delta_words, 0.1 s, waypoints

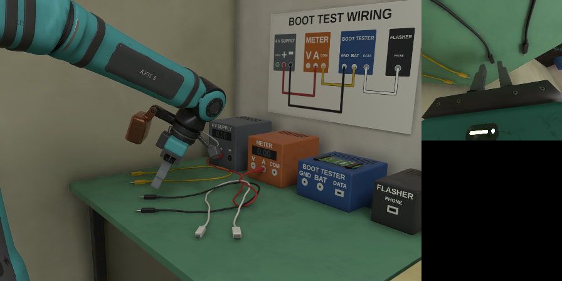R -125 297 896, -48 88 3, -6 0 -100, 25. Camera 344, 0 22 98, 100 0 0

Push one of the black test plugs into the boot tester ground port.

R left 13 down 24 away 1 ccw 3
